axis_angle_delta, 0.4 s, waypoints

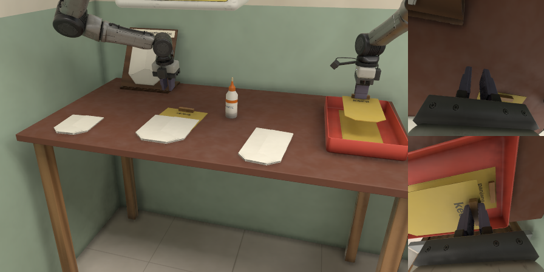R 391 -508 92, 0 0 -100, 100 -2 0, 13. L 391 206 65, 21 -1 -98, -5 -100 0, 20. Base. Camera -931 -306 516, 87 24 -43, 26 -96 0

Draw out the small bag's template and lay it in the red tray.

right position: -0.1 -0.1 -0.4; rotation: -0.87 0.47 0.11 0.1; gripper: 0.0
left position: 0.0 0.0 0.0
base: 0.0 0.0 0.0
